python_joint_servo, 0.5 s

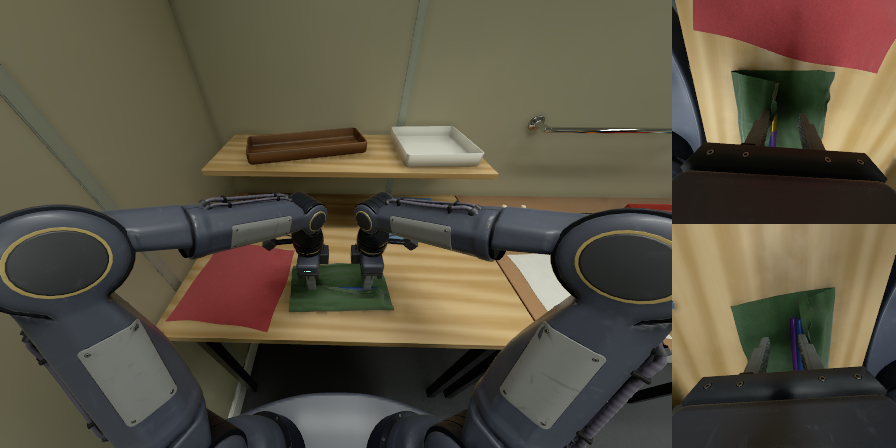R joints -17 23 13 103 -24 67 -49, 405 -81 41, 0 0 -100, -100 0 0, 40. L joints -20 25 12 101 -24 67 -46, 403 62 42, 0 0 -100, 100 0 0, 40. Torso joints 310. Base. Head 0 42. Camera 56 0 550, 74 0 -67, 0 -100 0
right.servo_j([-0.300, 0.401, 0.221, 1.791, -0.426, 1.166, -0.852])
right.gripper.move(0.040)
left.servo_j([-0.355, 0.433, 0.212, 1.767, -0.420, 1.178, -0.809])
left.gripper.move(0.040)
torso.move(0.310)
base.move(0.000, 0.000, 0.000)
head.move(-0.001, 0.735)

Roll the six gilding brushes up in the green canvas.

right.servo_j([-0.294, 0.423, 0.217, 1.764, -0.431, 1.168, -0.863])
left.servo_j([-0.348, 0.456, 0.207, 1.737, -0.425, 1.181, -0.822])
head.move(-0.001, 0.736)
